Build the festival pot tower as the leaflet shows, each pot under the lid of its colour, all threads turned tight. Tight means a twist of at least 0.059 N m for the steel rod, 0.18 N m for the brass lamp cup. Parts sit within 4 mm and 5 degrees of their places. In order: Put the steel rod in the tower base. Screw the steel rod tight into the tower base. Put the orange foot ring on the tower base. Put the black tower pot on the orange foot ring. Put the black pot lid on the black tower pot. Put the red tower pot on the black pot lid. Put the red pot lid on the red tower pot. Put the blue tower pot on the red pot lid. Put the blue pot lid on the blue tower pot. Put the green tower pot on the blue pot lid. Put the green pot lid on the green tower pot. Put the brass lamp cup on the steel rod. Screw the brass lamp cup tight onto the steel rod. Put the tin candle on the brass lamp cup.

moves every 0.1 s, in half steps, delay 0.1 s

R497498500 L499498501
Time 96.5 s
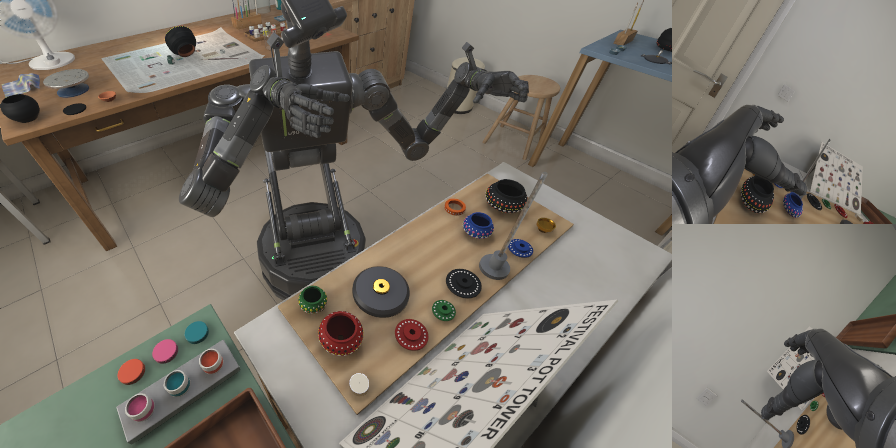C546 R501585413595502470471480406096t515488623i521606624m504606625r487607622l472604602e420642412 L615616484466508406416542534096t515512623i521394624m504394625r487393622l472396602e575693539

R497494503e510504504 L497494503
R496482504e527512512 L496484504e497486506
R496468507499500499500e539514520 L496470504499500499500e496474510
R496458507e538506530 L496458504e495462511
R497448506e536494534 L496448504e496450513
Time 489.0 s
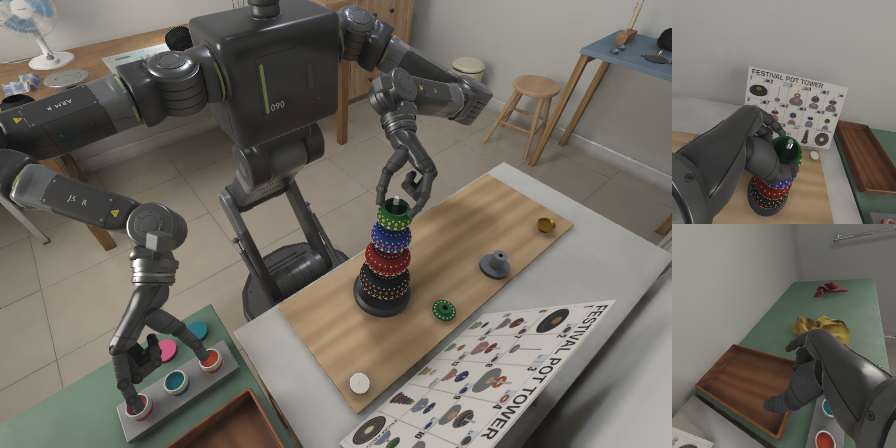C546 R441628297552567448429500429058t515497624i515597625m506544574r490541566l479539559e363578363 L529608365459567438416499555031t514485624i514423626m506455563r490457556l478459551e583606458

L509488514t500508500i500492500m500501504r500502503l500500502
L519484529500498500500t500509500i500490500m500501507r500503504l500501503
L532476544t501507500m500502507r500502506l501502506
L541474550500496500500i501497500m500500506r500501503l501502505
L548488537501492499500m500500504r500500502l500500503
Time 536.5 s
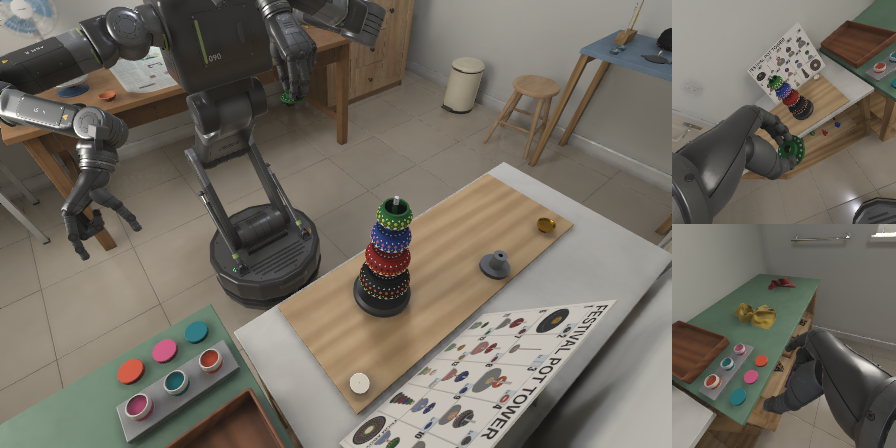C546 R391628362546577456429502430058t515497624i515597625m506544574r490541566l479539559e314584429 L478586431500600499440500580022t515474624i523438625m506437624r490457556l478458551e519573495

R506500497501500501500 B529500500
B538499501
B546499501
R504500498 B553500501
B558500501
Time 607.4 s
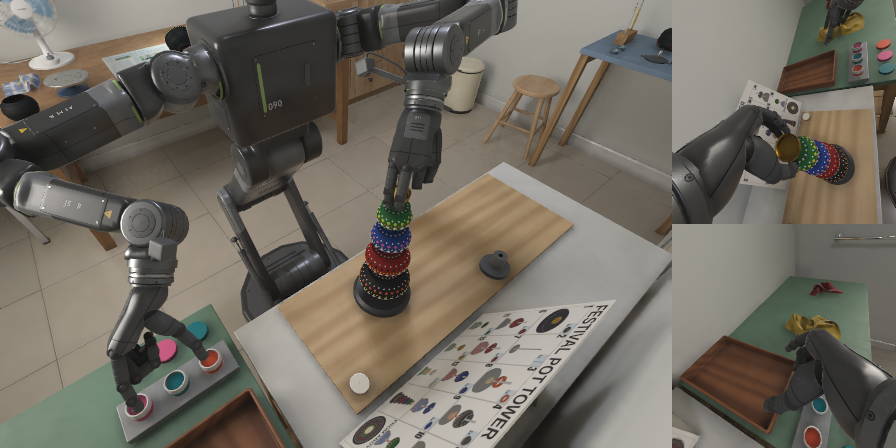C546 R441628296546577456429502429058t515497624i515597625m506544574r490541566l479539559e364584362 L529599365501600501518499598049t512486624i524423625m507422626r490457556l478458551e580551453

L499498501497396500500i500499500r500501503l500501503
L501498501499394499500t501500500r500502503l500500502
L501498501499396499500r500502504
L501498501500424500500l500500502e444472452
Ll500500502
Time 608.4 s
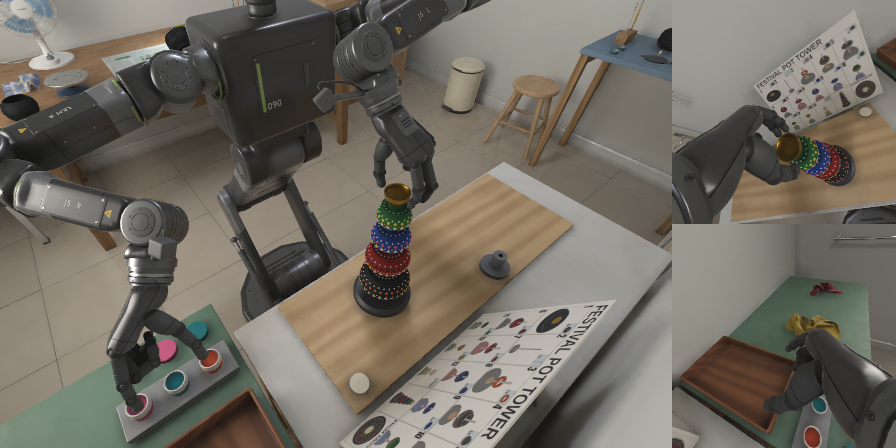C546 R441628297546577456429502429058t515497624i515597625m506544574r490541566l479539559e364584362 L528599365500600500427500568055t515488624i524418625m506419625r490460566l479460559e564537440

hold
Lt500498500i500502500m500501500
Lt500495500i500505500m500505500
hold
Lt500495500i500505500m500505500
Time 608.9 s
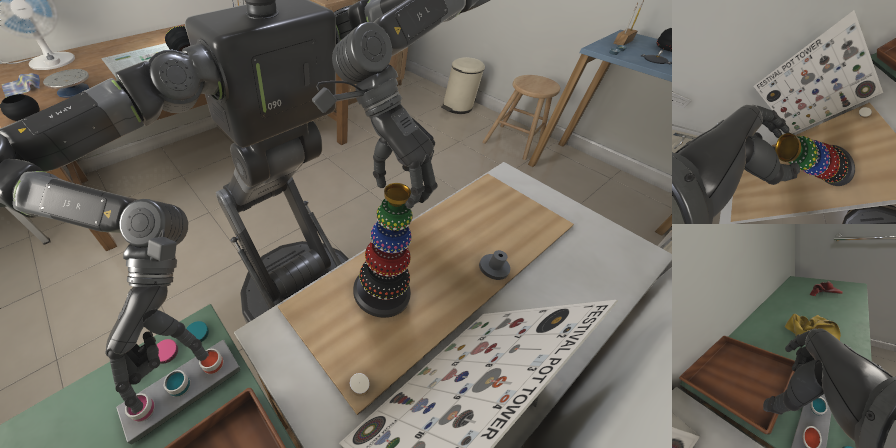C546 R441628296546577456429502429058t515497624i515597625m506544574r490541566l479539559e364584362 L528599365501600500427500568049t515485624i524421625m506422625r490460566l479461560e564537440

Lt500496500i500505500m500505500
Lt500496500i500505500
Lt500499500i500501500m500501500
Lt501490498i499504499m500504499r500500499l500500498
Lt502481496i499509498m500508497r500500497l501500497
Lt502477495i499512498m500511497
Lt502479495r500500497l501499497
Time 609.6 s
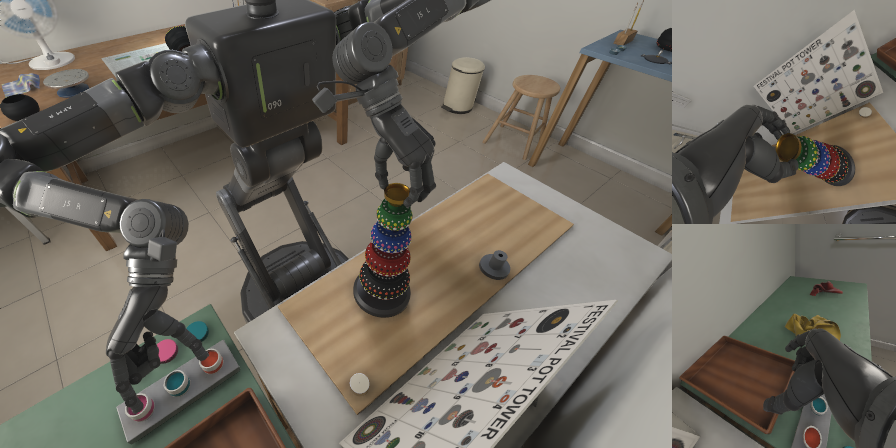C546 R441628296546577456429502429058t515497624i515597625m506544574r490541566l479539559e364584362 L528599365501600500427500568041t515481624i524425625m506425625r490460565l479461558e564537440

Lt502478495i499513498m500512497r500500497
Ll501500498
Lr500500497l500500498
hold
Lr500500497l500500498
hold
Lr500499498l500499498
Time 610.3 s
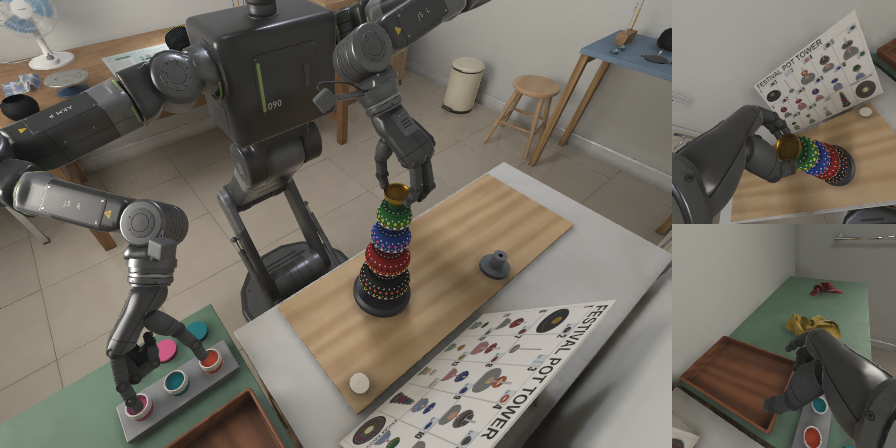C546 R441628296546577456429502429058t515497624i515597625m506544574r490541566l479539559e364584362 L528599365501600500427500568039t515480624i524426626m506426625r491460559l479460553e564537440

hold
hold
L500498503500516500500r499499499l500499499
L500498503500534500500
L500498503500550500500
L499498501500556500500t501477494r500498499
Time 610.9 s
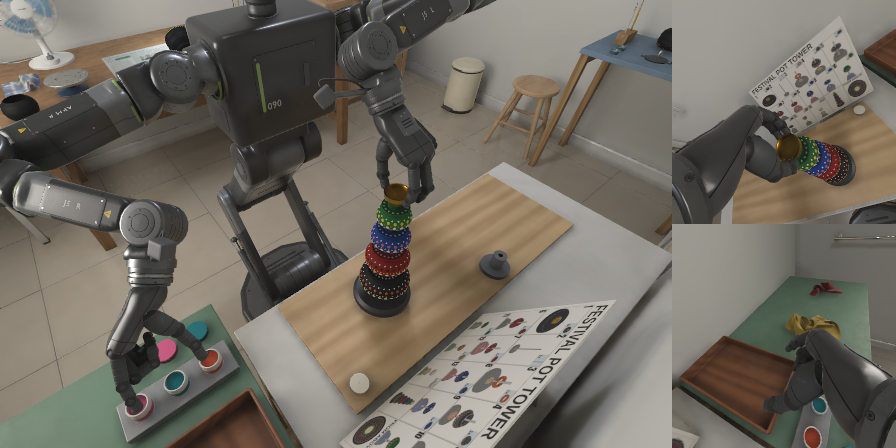C546 R441628296546577456429502429058t515497624i515597625m506544574r490541566l479539559e364584362 L528599365501600500436500577039t517480624i524426626m506427625r490458557l478459551e566538441

L499498501500558500500
L497498503500556500500
L499498501500544500500t498477494m500510497
L497498503500530503500e515508517
L497498503500522503500t496478494
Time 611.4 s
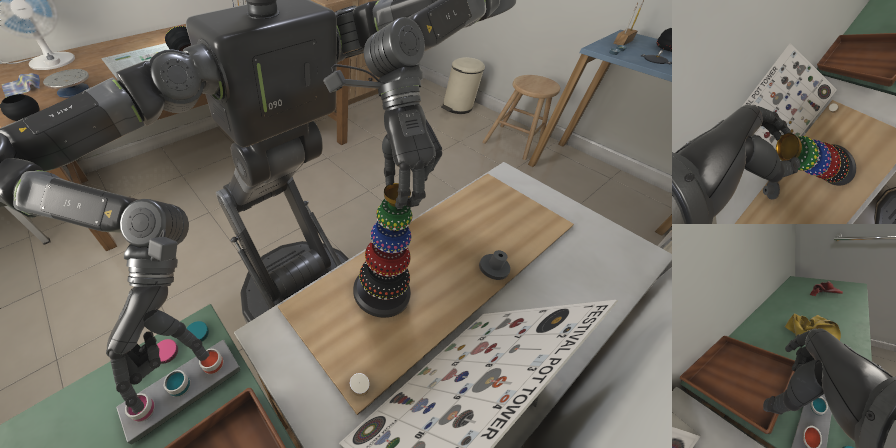C546 R441628296546577456429502429058t515497624i515597625m506544574r490541566l479539559e364584362 L529599365501600500473500596038t519480624i524426626m505427625r490457556l478459551e574543448

L500498503499518501500
L500498503500518500500
L500498503500520500500
L500498503500520500500
L500498503500520500500t496478494m501510497
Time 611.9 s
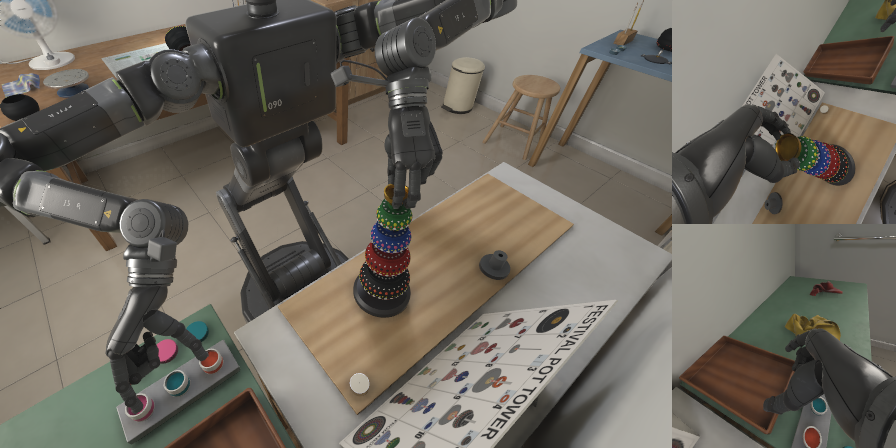C546 R441628296546577456429502429058t515497624i515597625m506544574r490541566l479539559e364584362 L528599365501600500489500599038t518480624i524426626m505427625r490457556l478459551e576545450

L500496503500520500500
L500498503500494500500
Lt495478494
hold
hold
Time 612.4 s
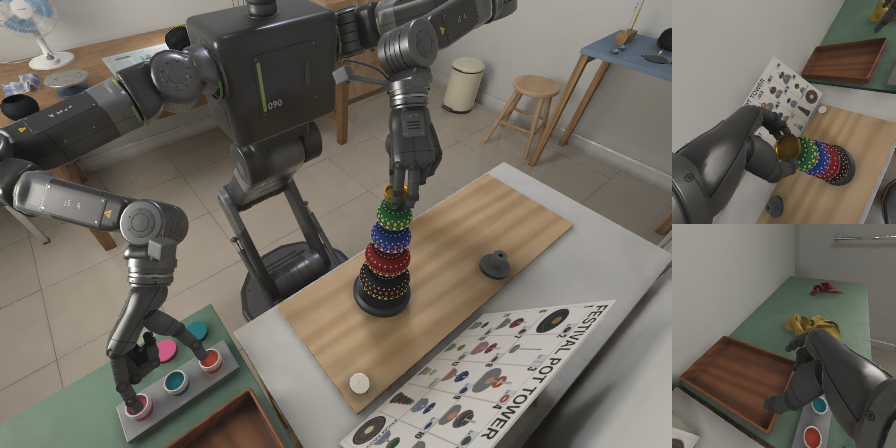C546 R441628296546577456429502429058t515497624i515597625m506544574r490541566l479539559e364584362 L528599365501600500490500600038t515480624i524427626m505427625r490457556l478459551e577546451

hold
L500498503500518500500
L500498503500536500500
L500498503500548500500
L500498503500552500500
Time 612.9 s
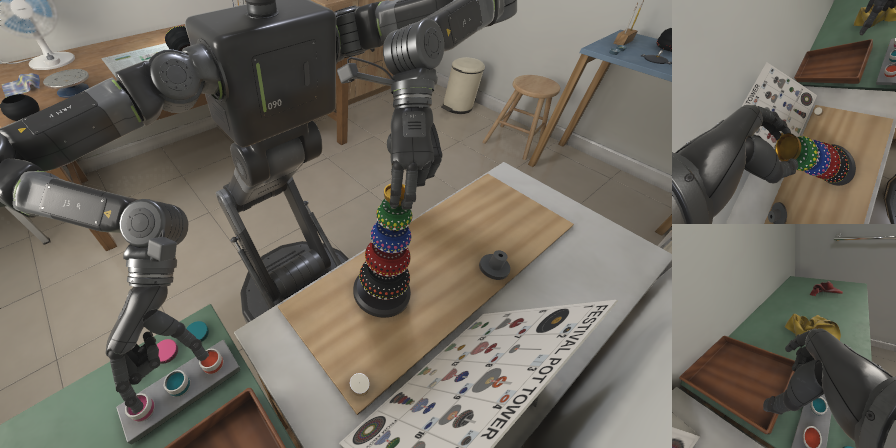C546 R441628296546577456429502429058t515497624i515597625m506544574r490541566l479539559e364584362 L528599365501600500504500600038t515480624i524426626m505427625r490457556l478459551e578548452

L500498503501552501500
L500498503501552501500e510528501
L500498503500552500500
L500498503500550500500
L499498504500536500500
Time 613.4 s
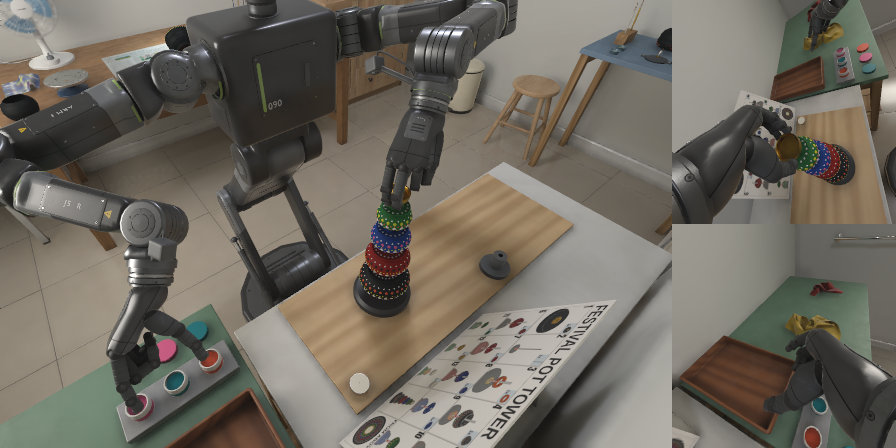C546 R441628296546577456429502429058t515497624i515597625m506544574r490541566l479539559e364584362 L529599365501600500544500590038t515480624i524426626m505427625r490457556l478459551e581555453

hold
hold
hold
L499498504500518500500
L499498504500536500500
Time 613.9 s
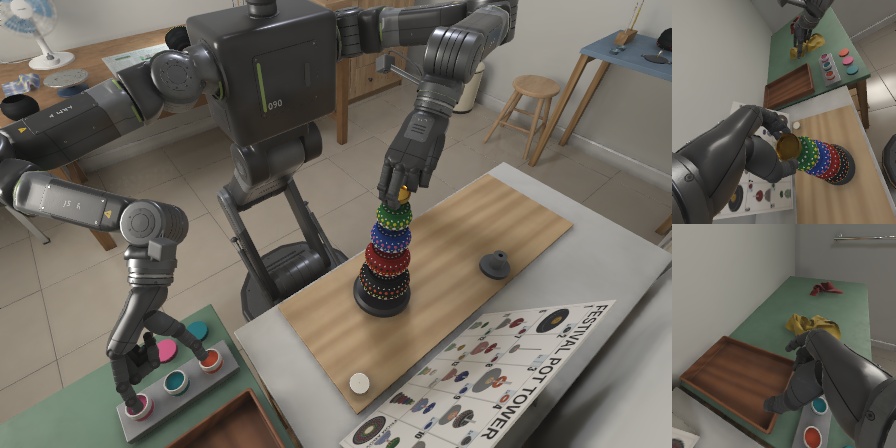C546 R441628296546577456429502429058t515497624i515597625m506544574r490541566l479539559e364584362 L529599365501600500554500584038t516480624i524426626m505427625r490457556l478459551e581558452

L499498504501550501500
L499498504500552500500
L499498504500552500500t495478495m502510497e488520472
L499498504500550500500
L499496504501534499500
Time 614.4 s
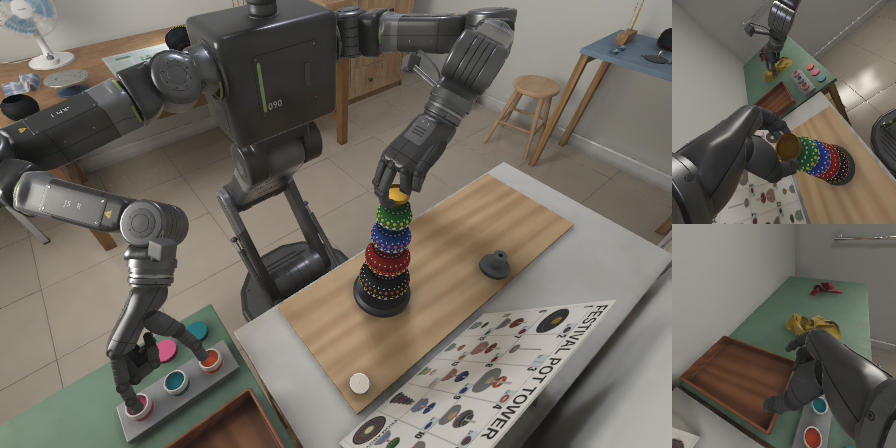C546 R441628296546577456429502429058t515497624i515597625m506544574r490541566l479539559e364584362 L529600365501600500581500559039t516480624i524426626m506427625r490457556l478459551e580564447

hold
hold
hold
hold
R516506507499498499500t499507500i500493500 L502498504500504500500t497488498i499506499m500505499
R536518512499494499500t499512500i500488500 Lt500501500i500501500m500501500
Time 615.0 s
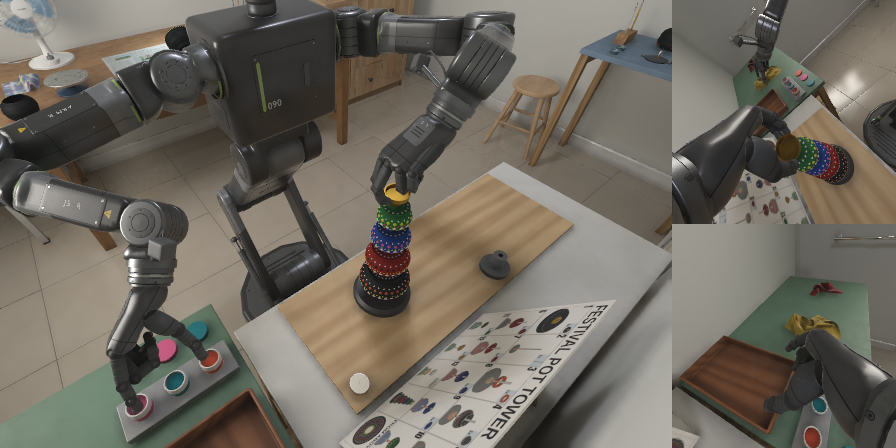C546 R441628296546577456429502429058t515497624i515597625m506544574r490541566l479539559e364584362 L528599365501600500587499550039t516481624i524427626m507427625r490457556l478459551e579565445

R561534520499490499500t500513500i500487500 L500498503500504500500i500499500m500499500
R581544525496486499500t500503500i500499500 Lt500502500i500498500m500499500
R594552529494484497500t501506500i501494500m500500499r500500499 L503496503t499502500i500498500m500498500
R601556530494482497500t500501500i500497500m500500501 L503492503t499502500i500497500m500497500
R603556531496482496500t500504500i500495500m500500501 L501478501t499507500i500492500m500491500r500502504l500500502
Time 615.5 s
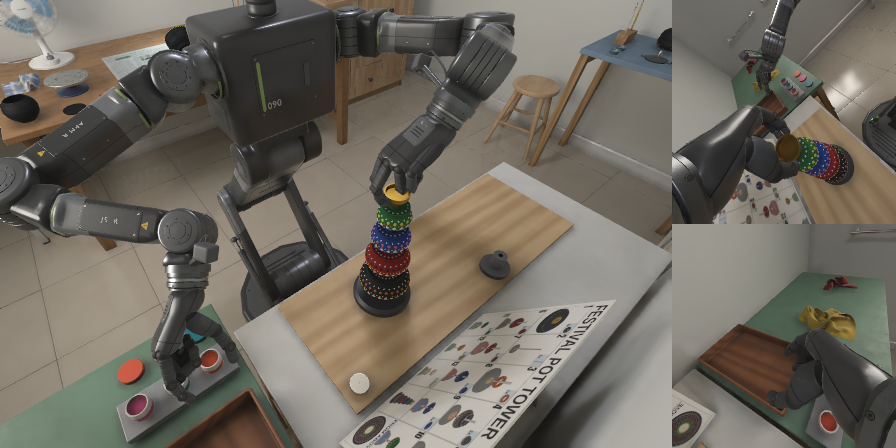C546 R456636300550576459436501423042t515508624i515587625m506544574r490541566l479539559e372596358 L528599365501600500587499548044t516484625i524425626m507425625r490457556l478459551e579565444

R603556531496482496500t500503500i500497500m500500501e566570488 L500462503500498500500t499511500i500487500m500486500r500501503l500501503
R603556531496482496500t501509500i501491500m500500497r500500498l500500499e566564491 L503446506499496501500t499510500m499489500r500502507l501502506
R604556530496482496500t500499500i500499500m500500499r500500501l500500501e571562495 L506442508500492503500r500500504
R603556531497482494500t500506500i500494500m500500499r499500500l501500500e571560501 L516460512500484506500r500500504l500500503
R601554530497482494500t499497500i499504500m500500501r500500501l500500501e568554504 L524488518503474508500r500500502l500500502
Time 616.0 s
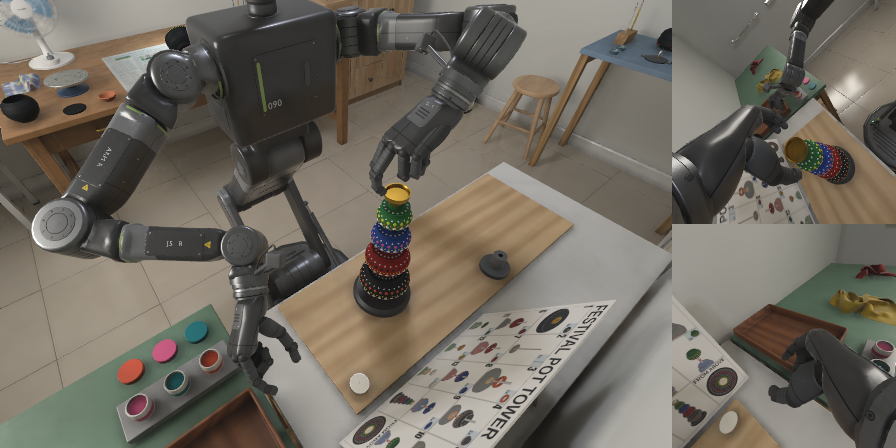C546 R481651307558573465448500415029t516516624i516577625m506544573r490541565l479539559e389614355 L529591365500600500586500550069t515495625i524411626m506411626r490459562l479461556e578561445

R594552529497484494500m500500501e567548505 L533510523503466511500r500500502l500500502
R587546528496484496500i500504500 L537516527505462513500l501501502
R566534521497488497500 L539518529503460511500r500501501
R544524514499492499500 L537518527503460511500r500501501
R521512507 L537518527503460511500r500501501e523502560
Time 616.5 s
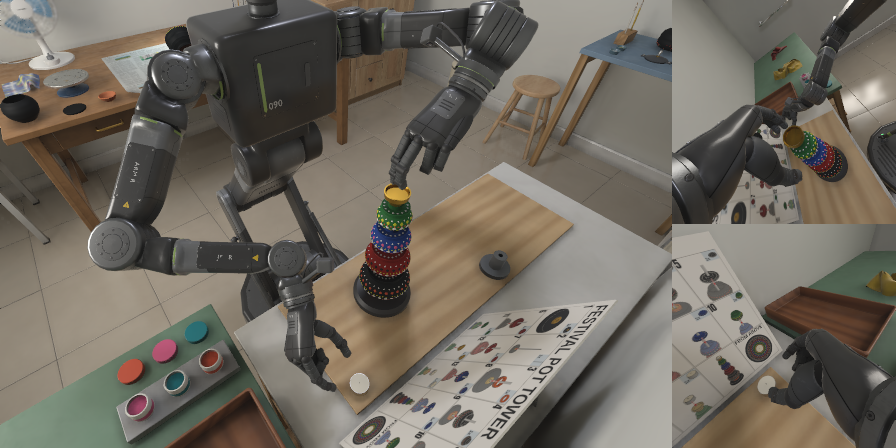C546 R503663313565570471460500408033t515513624i515580625m506543574r490541566l478539560e404625356 L536591370492600502569504572070t515496625i524411626m506411626r490459565l479461559e584562455

R507504504 L537518527505460513500
L537518527505460513500
L537518527505460513500
L537518527503460511500
L537518527503460511500
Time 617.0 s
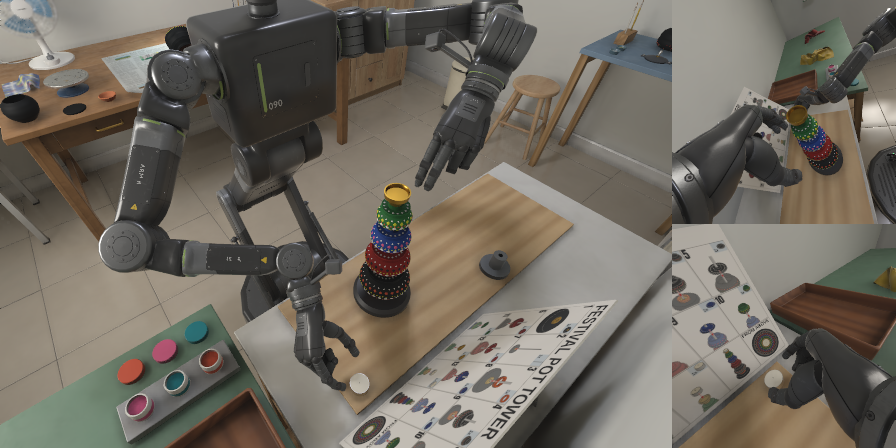C546 R506665314566570472461500408034t515513624i515580625m506543574r490541566l478539560e406626357 L545596376481598501541507591070t515496625i524411626m506411626r490460566l479461559e589564470

L536518526503460511500
L536518526505460513500
L536518526505460513500
L535516525503464511500
L522510518502476507500e501496534
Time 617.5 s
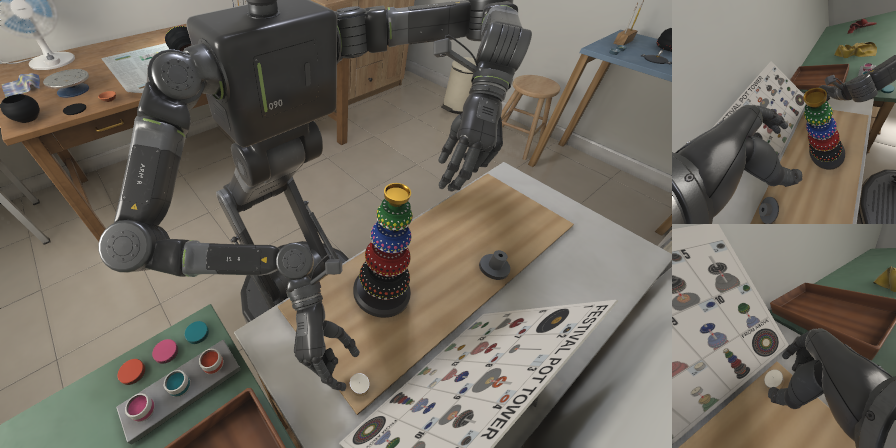C546 R506665314566570472461500408034t515513624i515580625m506543574r490541566l478539560e406626357 L554601382471596496508507599070t515496625i524411626m506411626r490460566l479461559e591566483

hold
L500498503500498500500
hold
hold
hold
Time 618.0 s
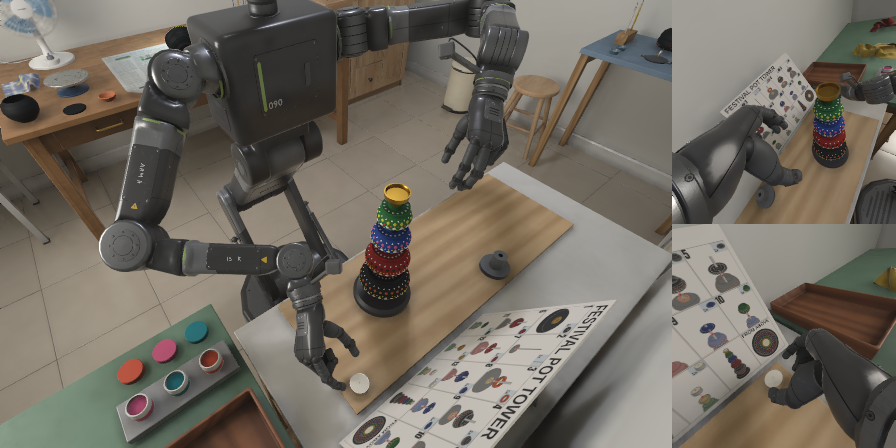C546 R506665314566570472461500408034t515513624i515580625m506543574r490541566l478539560e407626357 L557603383469595493497506600070t515496625i524411626m506411626r490460566l479461559e592565487

hold
R500496503 L496498502
L494498500
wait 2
L499498501
hold
L507502507500492503500
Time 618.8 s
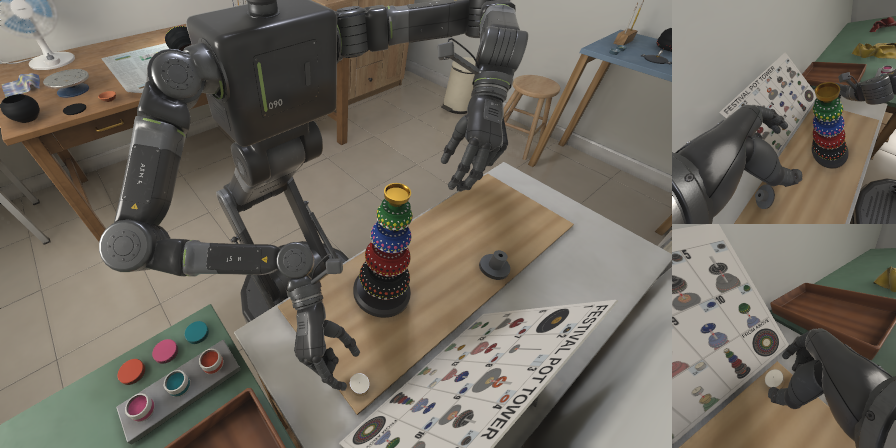C546 R506664314566570472461500408034t515513624i515580625m506543574r490541566l478539560e407626357 L557603383469595493497506600070t515496625i524411626m506411626r490460566l479461559e592565486

L520510516502478507500
L532516525502464510500
L536518529500460511500
L536518529499460510500
L536520529497460511500
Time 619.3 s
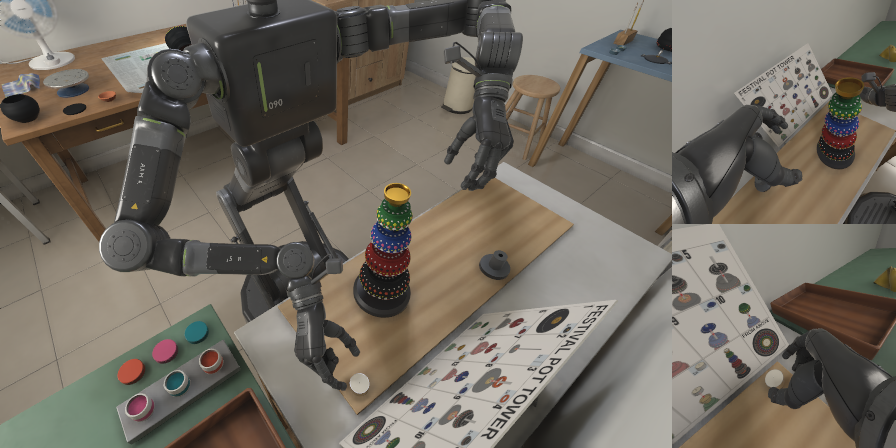C546 R506664314566570472461500408034t515513624i515580625m506543574r490541566l478539560e407626357 L564606388465592485471504596070t515496625i524411626m506411626r490460566l479461559e591567495

R499498501 L536520529496458510500
L535518530495458509500
L535518530493460507500
L533518529490460507500
L533520529490460507500
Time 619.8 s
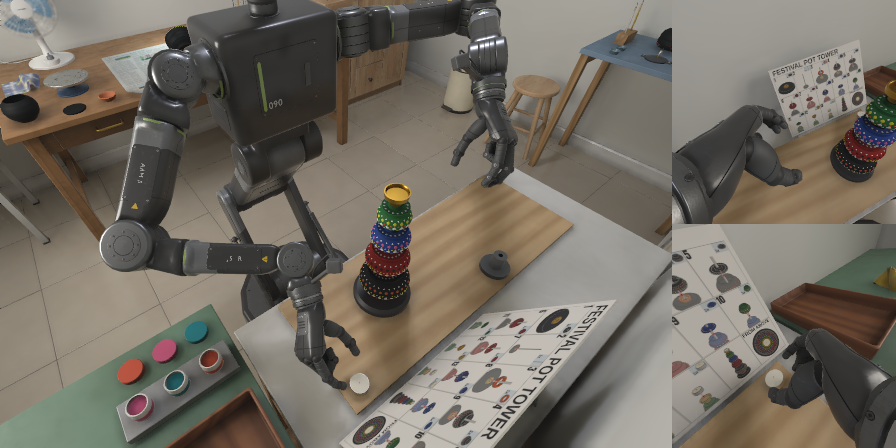C546 R506664314566570472461500408034t515513624i515580625m506543574r490541566l478539560e407626357 L572611393465589471443505582070t515496625i524411626m506411626r490460566l479461559e590570505

L533520529489460506500
L533518529489460506500
L532518528489460506500
L532520528489460506500
L532520528489460506500
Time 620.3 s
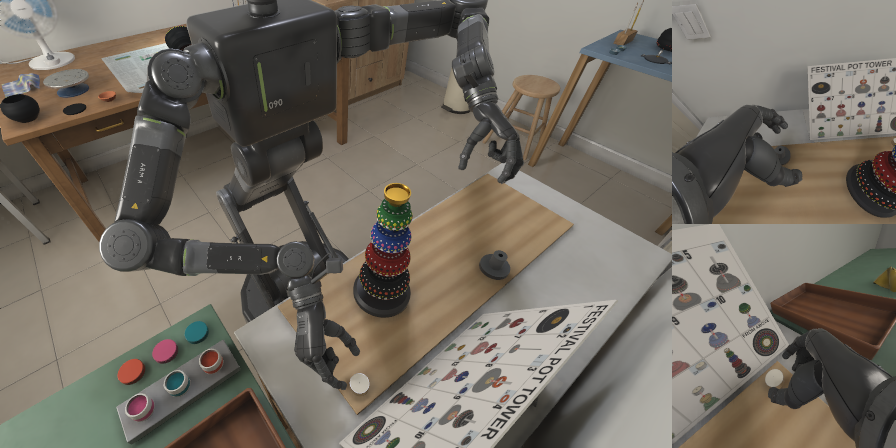C546 R506664314566570472461500408034t515513624i515580625m506543574r490541566l478539560e407626357 L581616399473584452419508558070t515496625i524411626m506411626r490460566l479461559e588574514

L532518528489458506500
L530518526487458505500
L532520525487460505500
L530520526489460506500
L533520526489460506500e500500503
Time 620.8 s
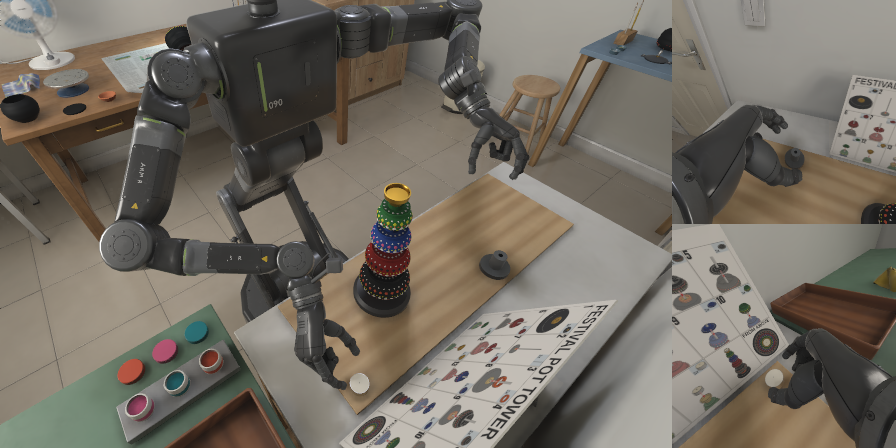C546 R506664314566570472461500408034t515513624i515580625m506543574r490541566l478539560e407626357 L590621406490576436403508524070t515496625i524411626m506411626r490460566l479461559e586578519

L532520525489460506500e501500496
L532518525489460506500e501508493
L529520525489460506500e503514489
L529520525490460504500e505510486
L527518521490464504500
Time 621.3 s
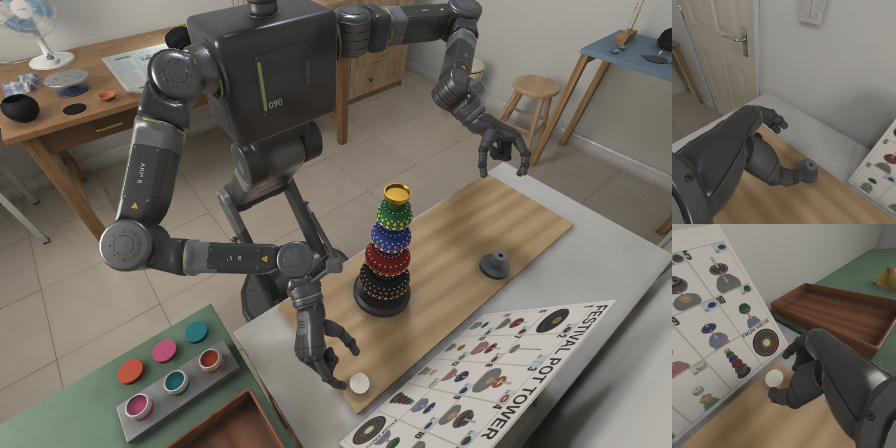C546 R506664314566570472461499408034t515513624i515580625m506543574r490541566l478539560e407626357 L598625411507570429400504494070t515496625i524411626m506411626r490460566l479461559e586579519

L524512518492470503500
L517510514494478503500
L509504508496486502500
L503502503
hold
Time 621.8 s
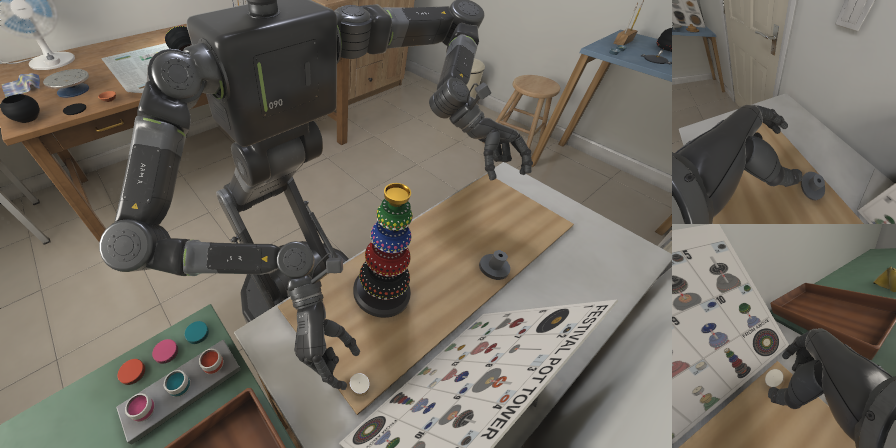C546 R506664314566570472461500408034t515513624i515580625m506543574r490541566l478539560e407626357 L603628414520567428403500474070t515496625i524411626m506411626r490460566l479461559e587581516

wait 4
R499500499
L499498499
hold
hold
hold
R504514496t500501500i500499500
R511530491501498499500
R517540488
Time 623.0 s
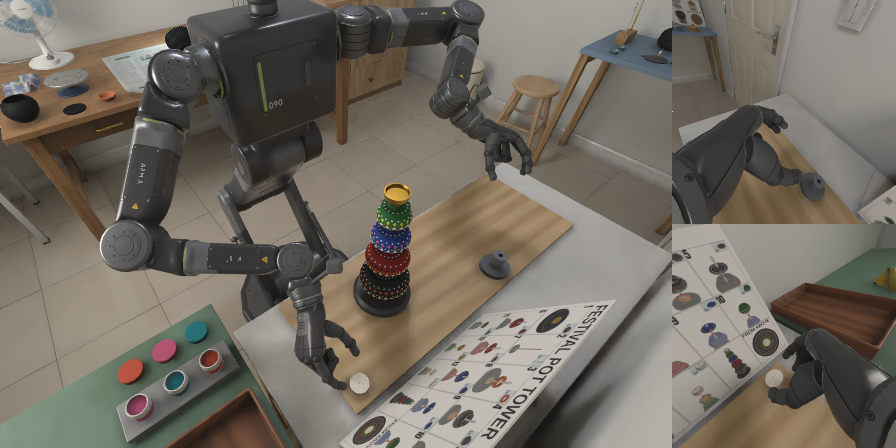C546 R507665314566570472461499408034t515513624i515580625m506543574r490541566l478539560e407627357 L603628414520567428403500474070t515496625i524411626m506411626r490460566l479461559e587581516

R517536488
R517534491e523510505
R513530493e520506502
R508516494
hold
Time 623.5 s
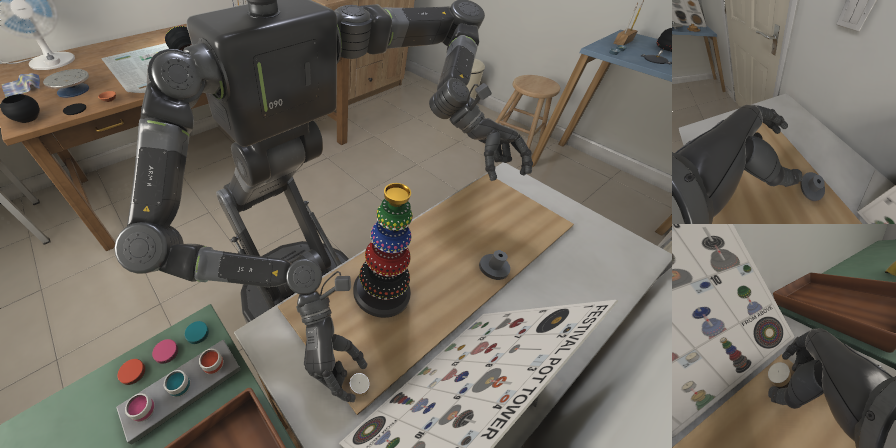C546 R511675311566570473462500408032t515514624i515579625m506543574r490541566l478539560e412630359 L603628414520567428403500474070t515496625i524411626m506411626r490460566l479461559e587581516

hold
hold
R500500503t500505500i500495500
R501500501
R501500501500502500500i500495500
R500498500t500504500i500495500
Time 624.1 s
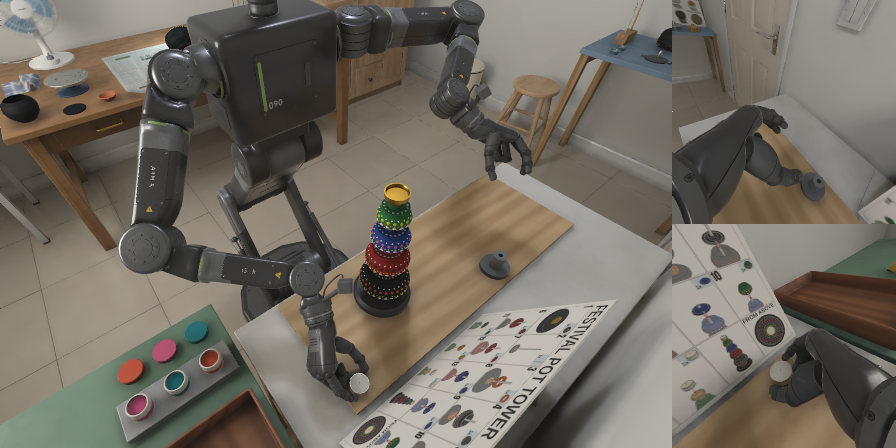C546 R512675311566570473462500408026t515518624i515575625m506543574r490541566l478539560e413630359 L603628414520567428403500474070t515496625i524411626m506411626r490460566l479461559e587581516

Rt500504500i500495500
Rt500504500i500495500
Rt500504500i500495500
Rt500502499i500497499
Rt501507498i501493498m500500498r500500498l501500498
Rt501509498i501491498m500500497r500500497
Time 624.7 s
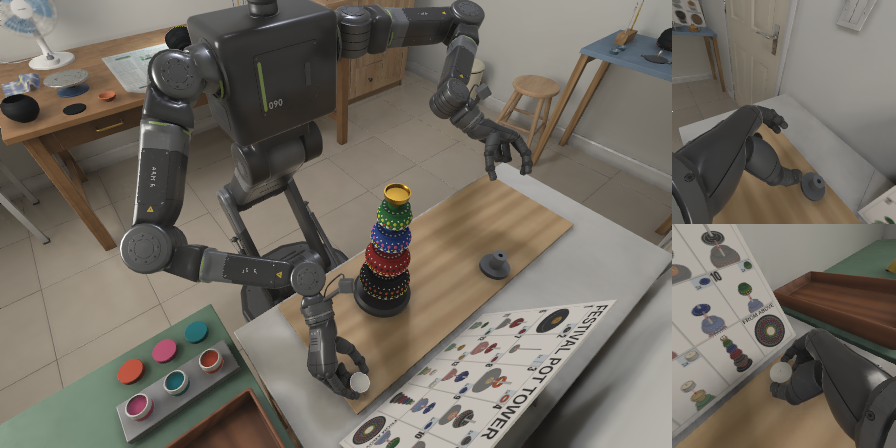C546 R512675311566570472461500408021t515521625i515571626m506543574r490541566l478539560e413630359 L603628414520567428403500474070t515496625i524411626m506411626r490460566l479461559e587581516

Rm500500497l501500497
Rm500500497r500500497
Rt500508499m500500497r500500497l501500498
R499488501m500500497l500500498
R499472501m500500497r500500497l500500498
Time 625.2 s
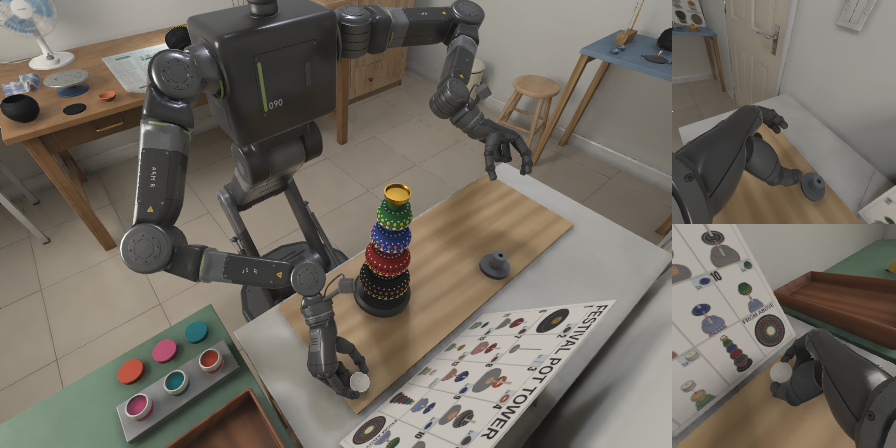C546 R512675311566570472461500408020t515522624i515570625m506544569r491540561l479539556e413630359 L603628414520567428403500474070t515496625i524411626m506411626r490460566l479461559e587581516

R499450501
R500436503500498500500m500500497r499500497l500501498
R502424510500494500500e490472479
R503416520500488500500m500500497r500501498l500501498e487468476
R508408532500482500500e484464476
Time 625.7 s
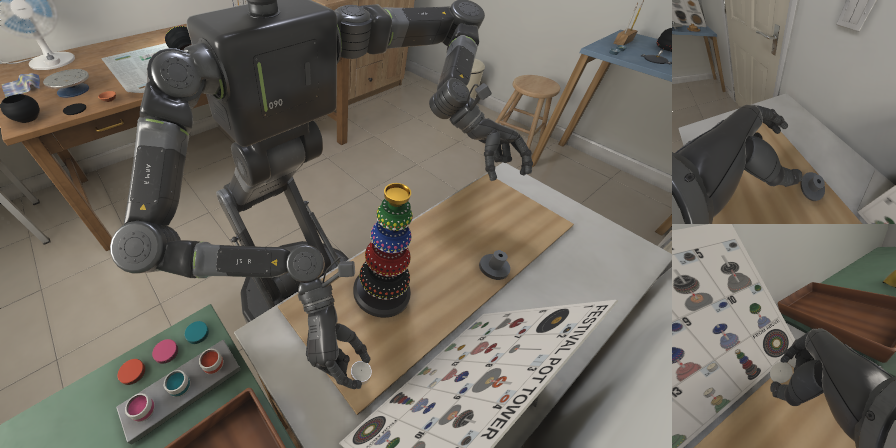C546 R512662313567570474463500407020t515522624i515570625m506544565r490540558l479540553e412627356 L603628414520567428403500474070t515496625i524411626m506411626r490460566l479461559e587581516

R510400542500478500500e485464478
R512396548500476500500m500501499r499501499l500501499e490462476
R513394551500474500500e492460476 L497498500
R514394552500472500500e498460476
R514394552499472499500r500502499e502458477
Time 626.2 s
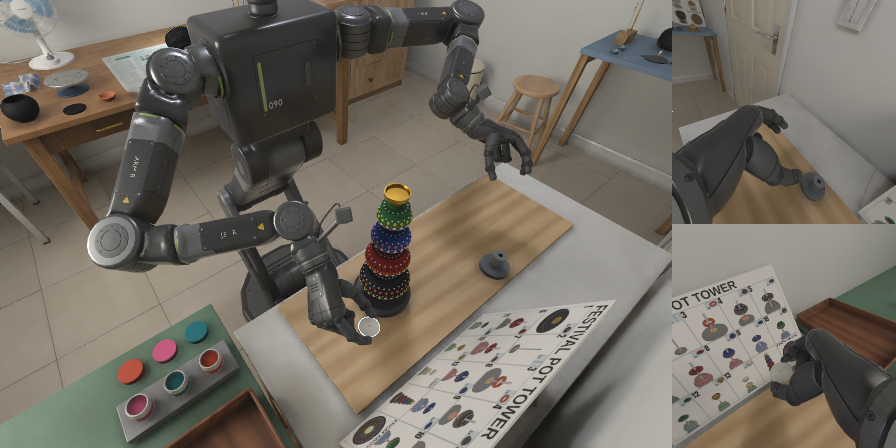C546 R515638324570570486481500402020t515522624i515570625m506545563r490542556l478542551e409618351 L603628414520567428403500474070t515496625i524411626m506411626r490460566l479461559e587581516

R514394552500472500500e508458477
R514392549500474500500e514456477
R514392549500474500500e519454477
R513394551500474500500e524454478
R514396552500474500500e529452478
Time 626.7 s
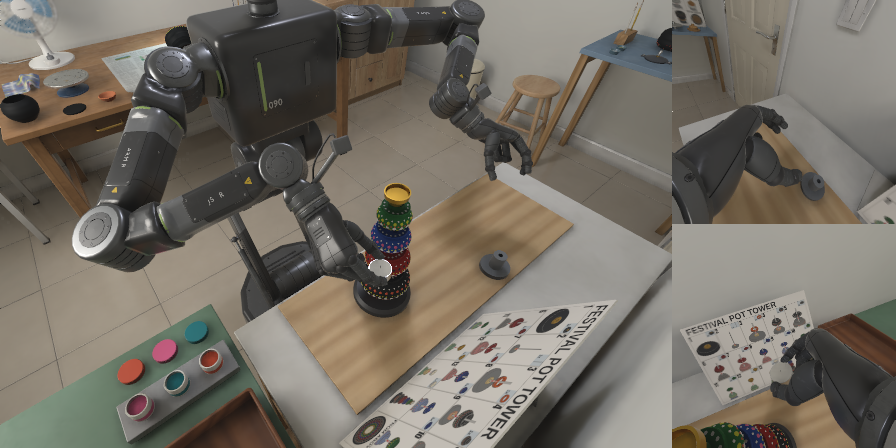C546 R519613337572570502503499400021t515522624i515570625m506545563r490543556l478542551e411608345 L603628414520567428403500474070t515496625i524411626m506411626r490460566l479461559e587581516

R516400556501474499500
R517416563501476499500
R520438569500478500500
R519466573500482500500
R520484574500486500500
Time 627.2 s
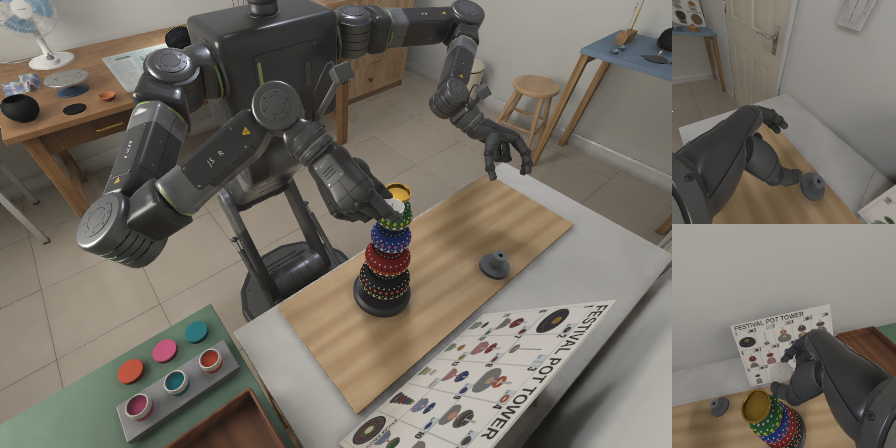C546 R524593352570570516523499403021t515522624i515570625m506545563r490543556l478542551e420598341 L603628414520567428403500474070t515496625i524411626m506411626r490460566l479461559e587581516

R517496569501488499500
R514500555500492500500
R508502535500494500500
hold
hold
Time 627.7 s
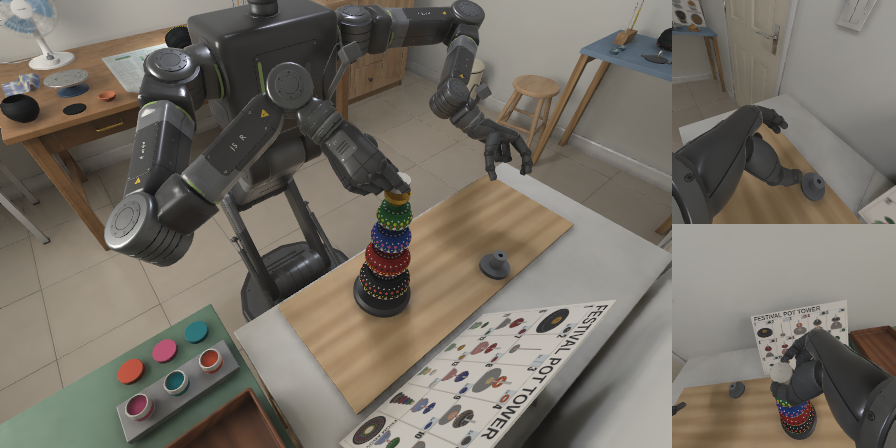C546 R528593365568570521530500405021t515522624i515570625m506545563r490543556l478542551e430599341 L603628414520567428403500474070t515496625i524411626m506411626r490460566l479461559e587581516

hold
hold
hold
R499500499
R498502496501500501500
R498506493
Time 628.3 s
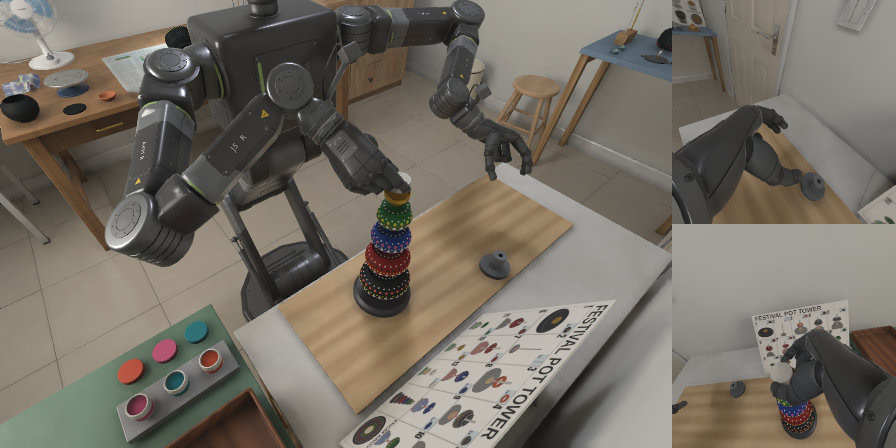C546 R528593365568570521530500405021t515522624i515570625m506545563r490543556l478542551e430599341 L603628414520567428403500474070t515496625i524411626m506411626r490460566l479461559e587581516

R497508494
R497510497e493500499
R497510500
R497510500
R497508500
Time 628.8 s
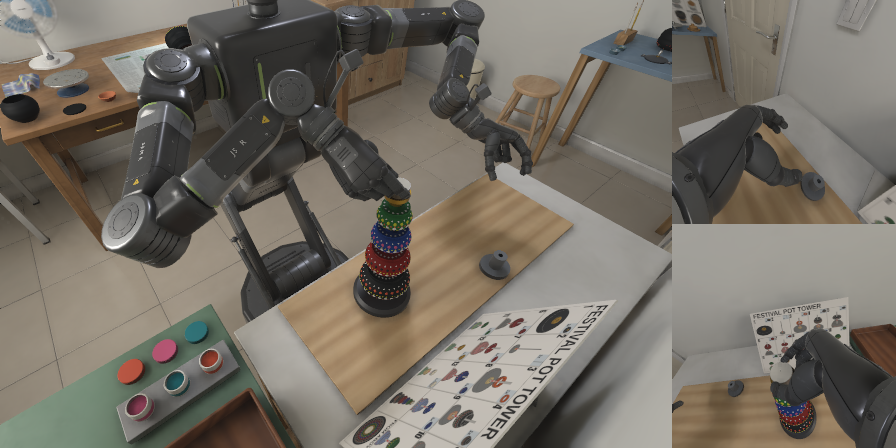C546 R528596364568570522530500405021t515522624i515570625m506545563r490543556l478542551e428599341 L603628414520567428403500474070t515496625i524411626m506411626r490460566l479461559e587581516

R497508500
hold
Rt501507499i500494499
Rt501504499i500497499m500500501r500499501l501500501
Rm500500503r500499503l501499502
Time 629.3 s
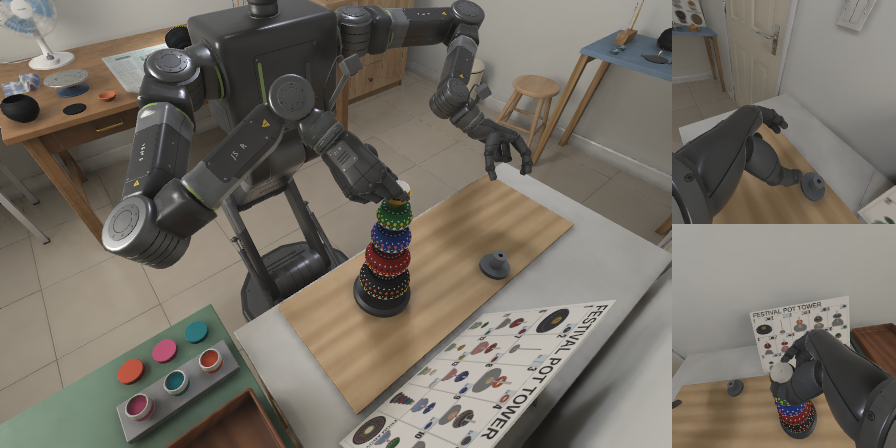C546 R528597364568570522530500405021t515522624i515570625m506545563r490543556l478542551e428600342 L603628414520567428403500474070t515496625i524411626m506411626r490460566l479461559e587581516

Rr500499503
Rm500499503r500499503l500499502
hold
R496498499
hold
hold
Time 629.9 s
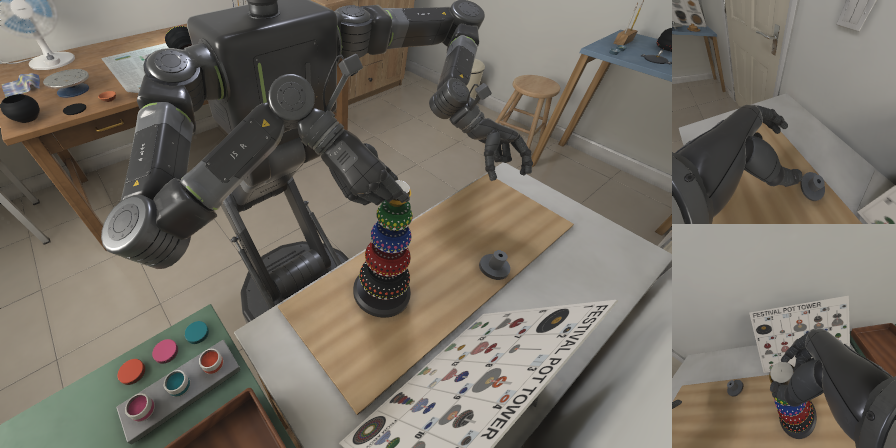C546 R528597364568570522530500405020t515522624i515571625m506544567r490541560l478540554e428600342 L603628414520567428403500474070t515496625i524411626m506411626r490460566l479461559e587581516

hold
R497498500500502500500t500502500i500498500
R497498500500504500500t500499500i500499500
Ri500501500
Rt500498500i500502500
R497496500t500498500i500503500
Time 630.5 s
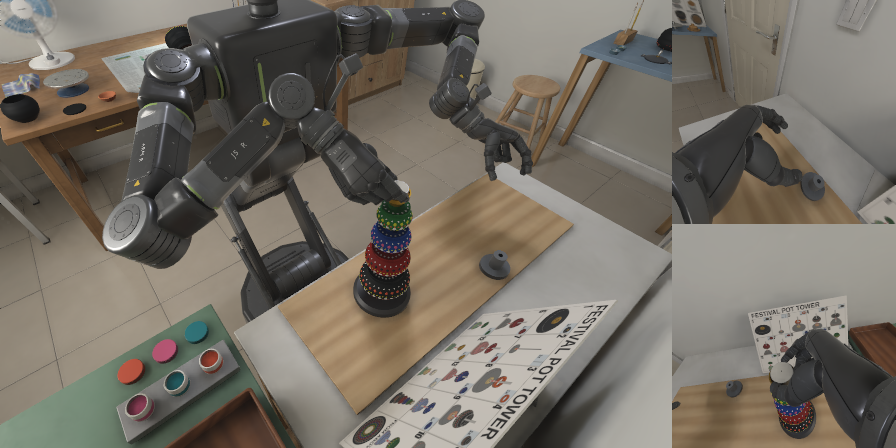C546 R528597364568570521529500404022t515520624i515571625m506544567r490541560l478540554e428600342 L603628414520567428403500474070t515496625i524411626m506411626r490460566l479461559e587581516

R496494499t500497500i500503500
R484488496500498500500t500494500i500507500m500500503r500500502l500500502
R470482491m500500505r500499504
R450472483m500500505r500499505
R434464476m500500504r500499503l500500502
